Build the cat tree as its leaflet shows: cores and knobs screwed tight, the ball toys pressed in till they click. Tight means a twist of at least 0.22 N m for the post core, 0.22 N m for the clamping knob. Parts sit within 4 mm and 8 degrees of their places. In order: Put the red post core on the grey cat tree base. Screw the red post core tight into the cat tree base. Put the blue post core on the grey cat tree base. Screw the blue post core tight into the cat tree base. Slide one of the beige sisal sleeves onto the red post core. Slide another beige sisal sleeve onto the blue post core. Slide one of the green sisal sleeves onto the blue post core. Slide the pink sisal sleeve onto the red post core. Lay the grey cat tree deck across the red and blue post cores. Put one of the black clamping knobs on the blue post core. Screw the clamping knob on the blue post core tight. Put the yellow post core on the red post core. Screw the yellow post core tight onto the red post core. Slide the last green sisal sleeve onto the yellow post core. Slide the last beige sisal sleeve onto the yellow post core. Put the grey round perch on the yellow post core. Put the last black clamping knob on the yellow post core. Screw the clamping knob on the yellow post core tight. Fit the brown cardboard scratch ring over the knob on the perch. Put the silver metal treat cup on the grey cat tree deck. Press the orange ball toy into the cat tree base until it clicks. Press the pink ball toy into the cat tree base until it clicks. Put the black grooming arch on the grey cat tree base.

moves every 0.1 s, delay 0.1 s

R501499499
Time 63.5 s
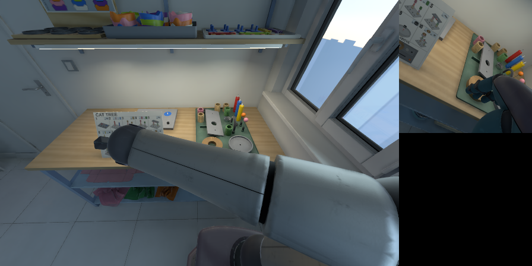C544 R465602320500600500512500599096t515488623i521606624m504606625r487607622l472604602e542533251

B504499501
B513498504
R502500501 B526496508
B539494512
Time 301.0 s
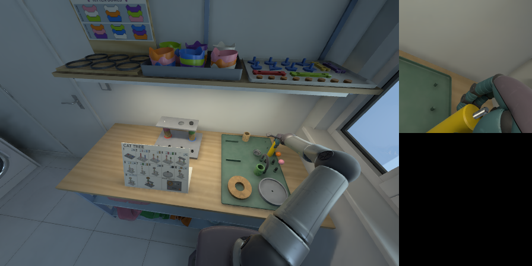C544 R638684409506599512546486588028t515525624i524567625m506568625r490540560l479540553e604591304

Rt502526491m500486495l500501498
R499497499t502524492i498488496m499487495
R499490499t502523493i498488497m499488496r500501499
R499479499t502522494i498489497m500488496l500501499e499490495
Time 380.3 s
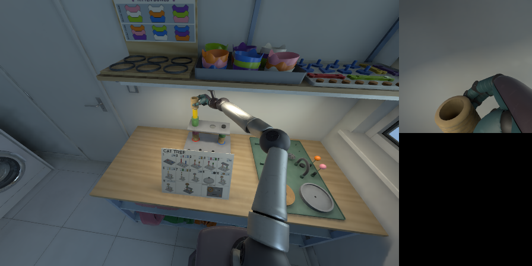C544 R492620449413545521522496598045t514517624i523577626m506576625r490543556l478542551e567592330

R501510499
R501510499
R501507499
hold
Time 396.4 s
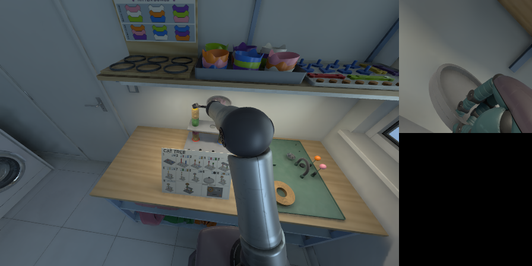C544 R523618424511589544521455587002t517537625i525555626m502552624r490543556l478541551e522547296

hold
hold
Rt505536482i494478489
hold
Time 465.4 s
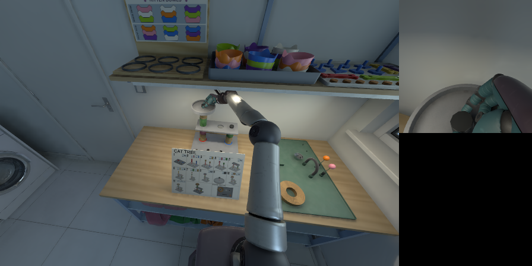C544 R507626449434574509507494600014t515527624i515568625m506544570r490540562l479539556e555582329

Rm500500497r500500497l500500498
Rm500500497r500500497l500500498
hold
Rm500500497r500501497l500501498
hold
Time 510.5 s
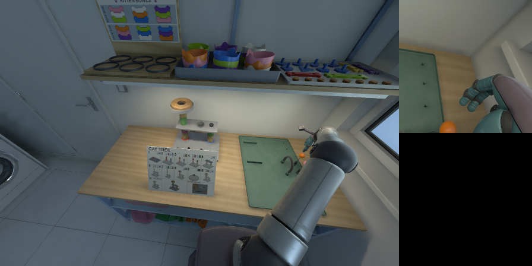C544 R674669387499600500570501571050t515515624i524579625m506579625r490540566l479539560e598586307

R509520498
R502511498500501499500
R500504499
hold
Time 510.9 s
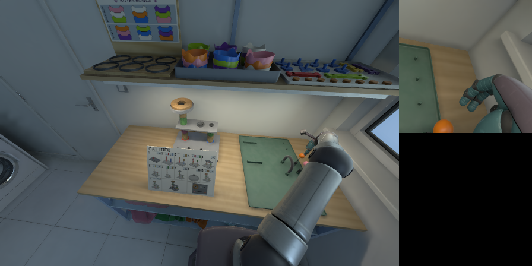C544 R677674387499600500571500570050t515515624i524579625m506579625r490540566l479539560e600590308

hold
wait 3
R498498499
R497498500
hold
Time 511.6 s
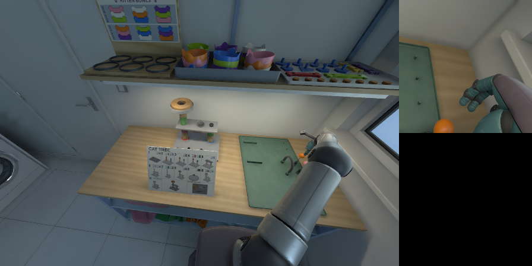C544 R677675387500600500571500570050t515515624i524579625m506579625r490540566l479539560e600590308

R497499500
hold
hold
hold
R497507498
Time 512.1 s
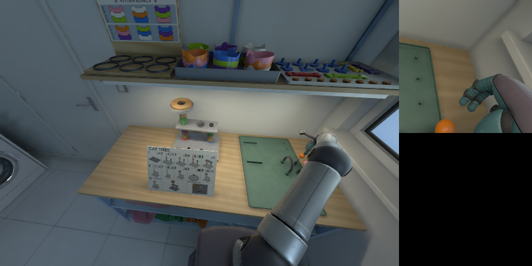C544 R676675387500600500571500570050t515515624i524579625m506579625r490540566l479539560e599590308

R496515498
R495524498
R496528499
R498525499
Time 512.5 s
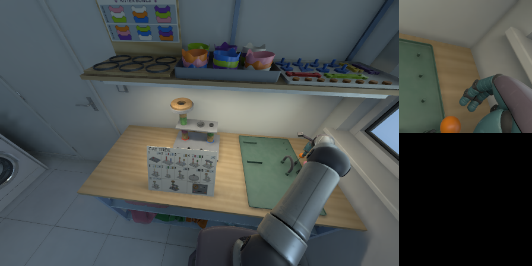C544 R675681387500600500571500570050t515515624i524579625m506579625r490540566l479539560e600592309

R498520499
R499512499
hold
hold
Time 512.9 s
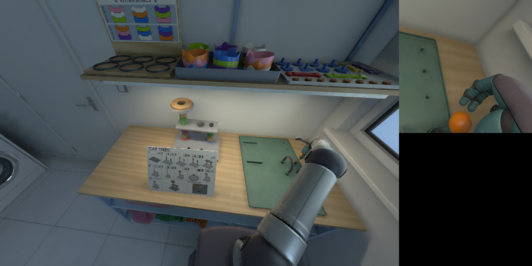C544 R675686387500600500571500570050t515515624i524579625m506579625r490540566l479539560e601595309

Rt500507500i500494500m500494500
Rt500513500i500488500m500488500
Rt500512500i500488500m500488500
Rt500501500i500498500m500499500
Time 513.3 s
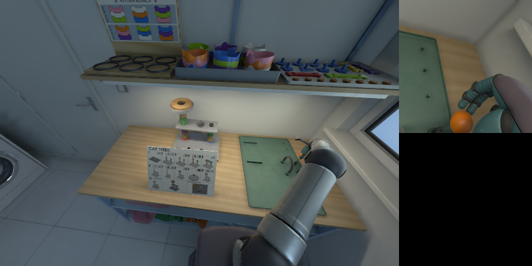C544 R675686387500600500571500570030t515524625i524569625m506569625r490540566l479539560e601596310

Rt501509498i499497499m500497499r500500499l500500499
Rt502522493i498491497m500491496r500500497l500500497
Rt503532488i498484496m499484494l501500497
Ri498484496r500500497
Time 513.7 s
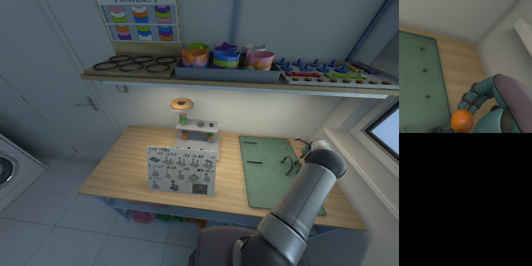C544 R675686387500600500571500570027t515527624i523569625m506569625r490540564l478539558e601596309

Rt503530489i498483495m499483494r500500497l501501497
Ri498483495m500484494
Rr500500497l500500498
Rr500500497l500500498
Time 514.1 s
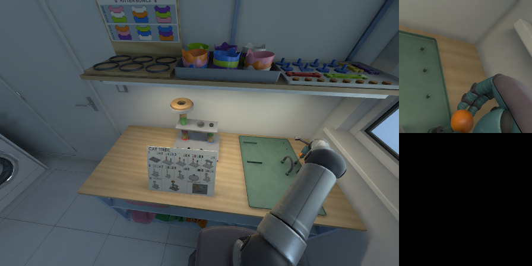C544 R675686387500600500571500570026t515527624i524568625m506568625r490540560l479540554e601595309

hold
Rr500501497l500501498
hold
R499497499
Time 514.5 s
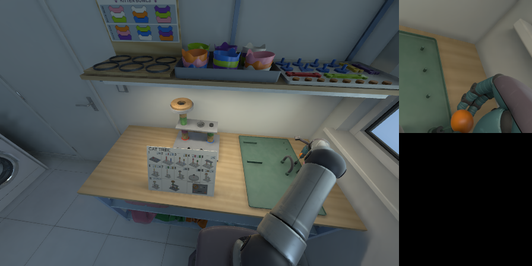C544 R675686387500600500571500570026t515527624i524568625m506568625r491541557l479541552e601595309

R499487499r499501499l500501499
R498474499
R495455499500499499500
R490440500r500502499
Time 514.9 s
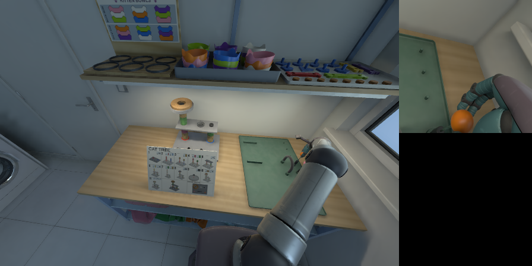C544 R675682386500600500571500570026t515527624i524568625m506568625r490542556l478542551e600594309

R479430502
R466429504500499500500
R449438507500498500500
R435451508500497500500
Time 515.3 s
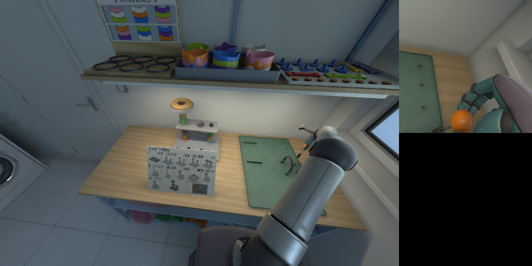C544 R667660388500600500570499571026t515527624i524568625m506568625r490543556l478542551e592576306

R424470509500496500500
R418485510500496500500
R415497510500496500500
R414504511500496501500
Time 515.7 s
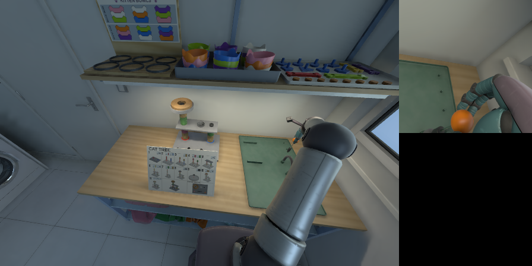C544 R643653392501600501567499574026t515527624i524568625m506568625r490543556l478542551e577562306

R415508510499496501500
R415510510499496500500
R415511510500496500500t502530488
R415510511
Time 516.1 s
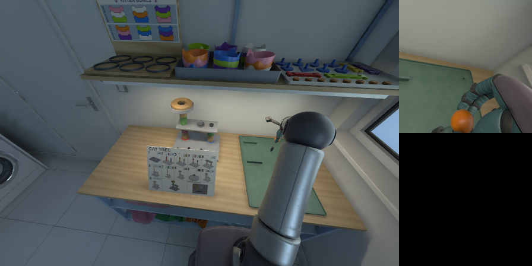C544 R617656395501600500564499577026t515527624i524568625m506568625r490543556l478542551e561557308

R415510511500497500500
R415510511500496500500
R415511510500496500500
R415511510500496500500
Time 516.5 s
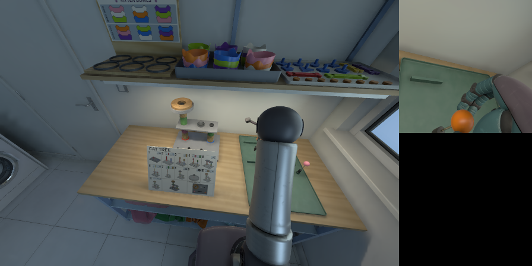C544 R590659399501600501561499579026t514527624i524568625m506568625r490543556l478542551e543556311

R415511510500496500500
R415511511500496500500e447508502
R415511511500496500500
R416510510500496500500
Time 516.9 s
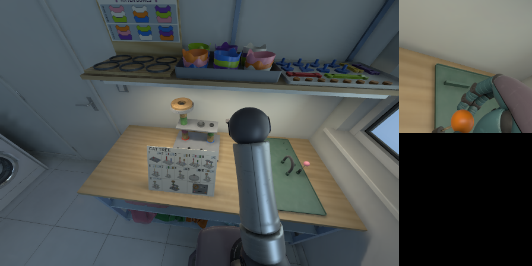C544 R564663403501600501558499582026t514527624i524568625m506568625r490543556l478542551e526558312

R416510510500496500500
R417511510
R424518509500497500500
R436525508500497500500
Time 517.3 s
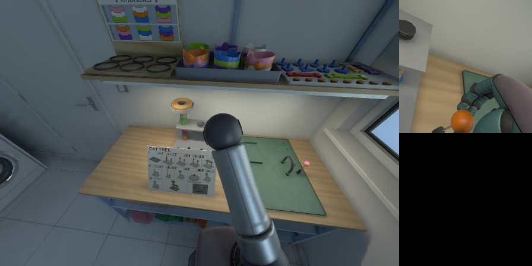C544 R541666406501600501555499583026t514527624i524568625m506568625r490543556l478542551e514561311

R456530505
R475530503
R490521500
R497512499
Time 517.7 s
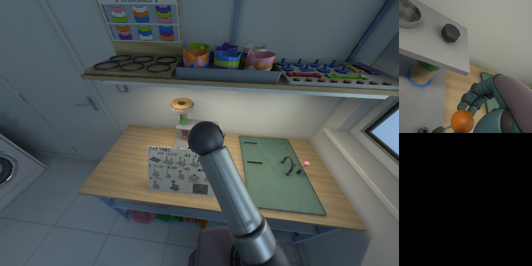C544 R527676408501600500553499585026t514527624i524568625m506568625r490543556l478542551e503570313

R500504499501500501500
hold
hold
hold
